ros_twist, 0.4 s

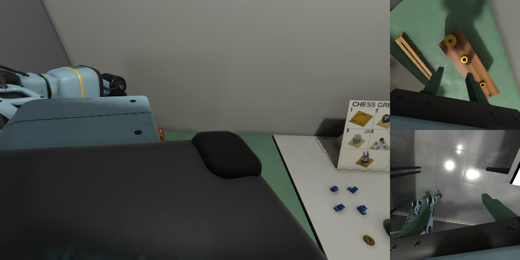R 350 -508 433, 0 0 -100, 0 -100 0, 110. L -2 716 149, 0 1 -100, 92 38 1, 48. Base. Head 70 40. Camera 78 80 623, 26 72 -64, 94 -34 0

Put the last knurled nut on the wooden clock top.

right_twist: {linear: {x: 0.000, y: 0.000, z: 0.000}, angular: {x: 0.00, y: 0.00, z: 0.00}}
right_gripper: {position: 0.110}
left_twist: {linear: {x: 0.160, y: -0.138, z: -0.006}, angular: {x: -0.01, y: 0.00, z: 0.70}}
left_gripper: {position: 0.048}
cmd_vel: {linear: {x: 0.000, y: 0.000}, angular: {z: 0.000}}
head: {pan: 0.00, tilt: 0.00}
